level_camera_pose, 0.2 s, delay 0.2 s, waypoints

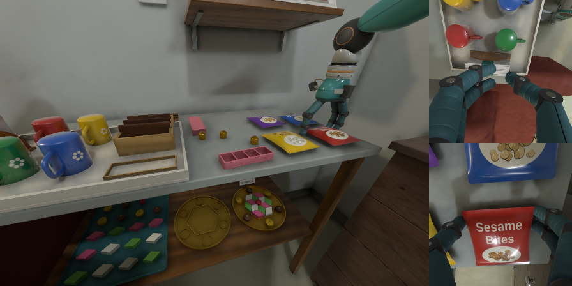R 331 172 421, 1 100 1, 97 -1 25, 93, tips 0 -58 146, 12 52 147, -12 52 147. L -411 -16 214, 0 100 1, 27 1 -96, 13, tips 0 16 146, 12 -14 147, -12 -14 147. Base. Head -2 28. Camera 190, 0 47 88, 100 0 0
R583543355501600501597499525093t500500500i500500500m500500500 L397496304500600501527501404013t500500500i500500500m500500500 B500500500 E500500

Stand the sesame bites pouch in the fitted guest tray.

R583539355501600501597499525078t500515501i500487500m500486500 L397496304500600501527501404012
